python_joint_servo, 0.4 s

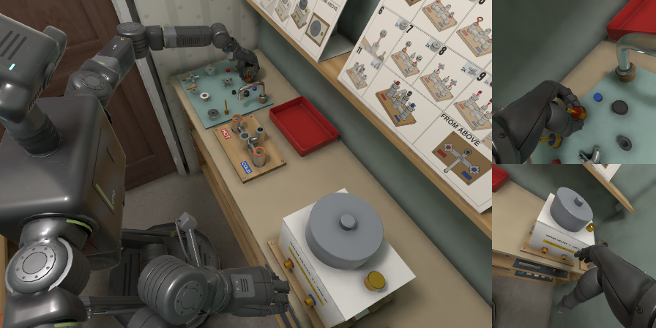R joints 89 82 -59 138 -102 87 -125, 362 -292 237, 0 0 -100, 100 0 0, 96, tips 15 -12 123, 21 106 124, 4 106 125, -13 107 122, -28 104 102. L joints 57 76 -61 71 85 -44 -1, 512 587 37, 0 0 -100, -99 -11 0, 23, tips 15 -24 124, 24 -62 125, 6 -62 125, -10 -40 64, -21 -39 58. Torso joints 255. Base. Camera 347 -406 834, 8 56 -82, 99 -17 -2
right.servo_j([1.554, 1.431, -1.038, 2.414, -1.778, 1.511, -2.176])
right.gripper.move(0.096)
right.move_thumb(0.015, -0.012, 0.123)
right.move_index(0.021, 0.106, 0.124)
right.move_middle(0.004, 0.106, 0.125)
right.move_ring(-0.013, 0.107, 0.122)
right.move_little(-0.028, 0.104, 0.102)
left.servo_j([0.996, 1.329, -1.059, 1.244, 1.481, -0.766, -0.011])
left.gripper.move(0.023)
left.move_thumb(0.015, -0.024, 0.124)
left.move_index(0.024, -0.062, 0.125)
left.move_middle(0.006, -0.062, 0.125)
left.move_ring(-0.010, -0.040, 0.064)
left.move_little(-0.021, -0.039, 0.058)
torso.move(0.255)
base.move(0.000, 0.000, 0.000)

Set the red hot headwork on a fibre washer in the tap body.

left.servo_j([1.002, 1.330, -1.056, 1.245, 1.480, -0.774, -0.011])
left.gripper.move(0.007)
left.move_thumb(0.016, -0.042, 0.119)
left.move_index(0.022, -0.052, 0.123)
left.move_middle(0.006, -0.052, 0.121)
left.move_ring(-0.010, -0.040, 0.059)
left.move_little(-0.020, -0.039, 0.055)
